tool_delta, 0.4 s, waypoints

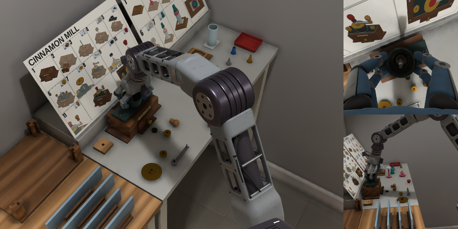R -128 1076 1022, -19 94 27, 81 0 59, 54, tips 19 -35 146, 18 35 146, -18 34 146, -18 -34 146. Camera 1194, 0 75 66, 100 -1 0

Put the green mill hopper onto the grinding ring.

R498500507500500500485t499518496i501474493m501476494r501523494
